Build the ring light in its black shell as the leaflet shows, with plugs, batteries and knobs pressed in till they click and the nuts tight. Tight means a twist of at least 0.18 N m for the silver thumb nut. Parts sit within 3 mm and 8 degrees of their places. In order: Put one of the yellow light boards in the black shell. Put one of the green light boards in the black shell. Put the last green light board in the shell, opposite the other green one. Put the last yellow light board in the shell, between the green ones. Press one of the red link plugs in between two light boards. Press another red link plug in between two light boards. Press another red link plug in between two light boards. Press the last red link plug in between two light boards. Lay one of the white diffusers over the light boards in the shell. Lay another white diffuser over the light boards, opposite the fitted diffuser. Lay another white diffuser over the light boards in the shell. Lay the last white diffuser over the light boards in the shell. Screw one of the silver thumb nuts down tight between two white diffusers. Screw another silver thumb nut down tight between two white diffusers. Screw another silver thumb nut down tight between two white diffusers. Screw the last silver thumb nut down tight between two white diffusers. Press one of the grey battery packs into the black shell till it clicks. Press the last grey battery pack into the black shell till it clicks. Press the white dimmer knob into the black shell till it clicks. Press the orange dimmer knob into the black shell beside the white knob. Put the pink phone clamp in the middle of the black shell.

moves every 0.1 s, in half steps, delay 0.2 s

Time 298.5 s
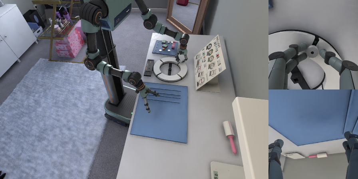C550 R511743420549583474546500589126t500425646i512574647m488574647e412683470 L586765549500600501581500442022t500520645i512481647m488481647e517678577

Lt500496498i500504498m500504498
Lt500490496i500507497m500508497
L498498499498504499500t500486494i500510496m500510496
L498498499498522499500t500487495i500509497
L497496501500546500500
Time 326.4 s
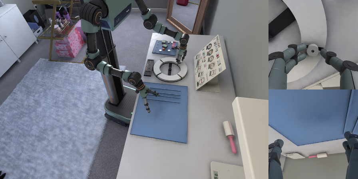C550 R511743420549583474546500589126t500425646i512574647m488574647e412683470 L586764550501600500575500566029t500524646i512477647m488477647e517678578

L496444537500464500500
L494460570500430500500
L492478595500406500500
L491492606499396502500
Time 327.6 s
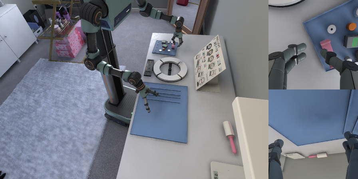C550 R511743420549583474546500589126t500425646i512574647m488574647e412683470 L582753603500600500415500553029t500524646i512477647m488477647e510670623

L490498595500392500500
L490500595501394498500
L492506578501410498500
L494516562500426500500
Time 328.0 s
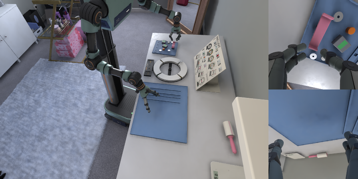C550 R511743420549583474546500589126t500425646i512574647m488574647e412683470 L581753621499600500401499486029t500524646i512477647m488477647e510663632

L495524534500456500500
L497530510
L496520498
L496506498
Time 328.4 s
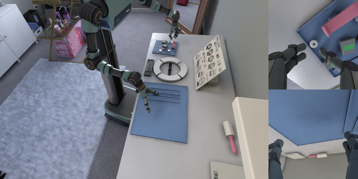C550 R511743420549583474546500589126t500425646i512574647m488574647e412683470 L581759632499600500418499443029t500524646i512477647m488477647e511662633

hold
hold
L497506501
L496516500
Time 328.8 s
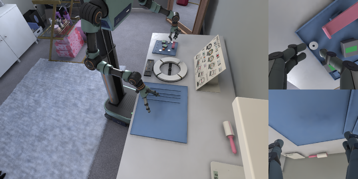C550 R511743420549583474546500589126t500425646i512574647m488574647e412683470 L580760632500600500417500444029t500524646i512477647m488477647e511662632

L495524497
L494530499
L496532500499498497500
L497526501
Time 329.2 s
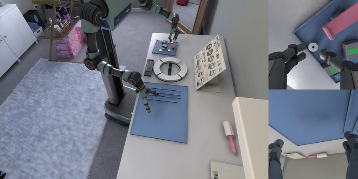C550 R511743420549583474546500589126t500425646i512574647m488574647e412683470 L580765632500600500417500444029t500524646i512477647m488477647e512665628

L498518499500500500500
L498510499
L498504499
hold
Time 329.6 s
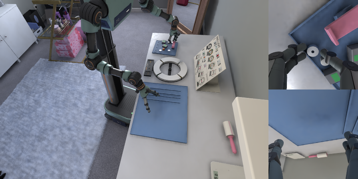C550 R511743420549583474546500589126t500425646i512574647m488574647e412683470 L580770632500600499418500443029t500524646i512477647m488477647e514666625

hold
Lm500499500
L496502500
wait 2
Lt500494500i500504500m500502501
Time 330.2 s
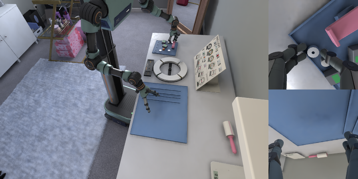C550 R511743420549583474546500589126t500425646i512574647m488574647e412683470 L580770632500600500418500443029t500524646i512477647m488477646e514667624

L496500500500500500500i500505500m500503501
Lt500494500i500505500m500504501
L494502499t500494499i500505500m500505500
Lt500498500i500501500m500505500
Lm500505500
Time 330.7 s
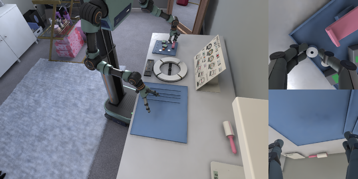C550 R511743420549583474546500589126t500425646i512574647m488574647e412683470 L580770632501600500418501443021t500518646i512481647m488479647e514667624

Lt500498499i500502499m500501500
Lt500493497i500505498m500503499
Lt500489496i500509498m500506498
Lt500487495i500511497m500509497
